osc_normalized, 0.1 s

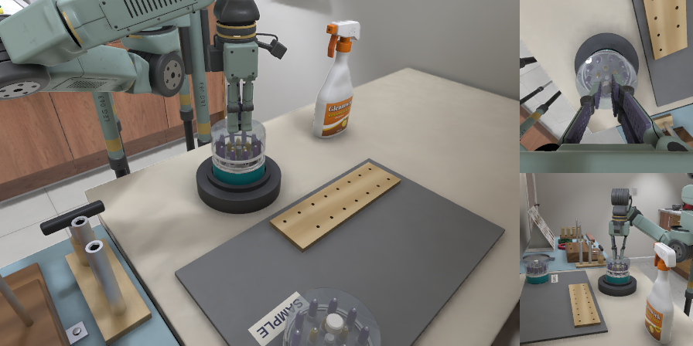R 532 102 160, 0 0 -100, 99 -13 0, 16. Base. Camera 1065 -94 456, -73 34 -60, 40 92 2

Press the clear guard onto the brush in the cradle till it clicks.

[0.000, -0.004, -0.027, 0.000, 0.000, 0.000, 1.00, 0.000, 0.000, 0.000]
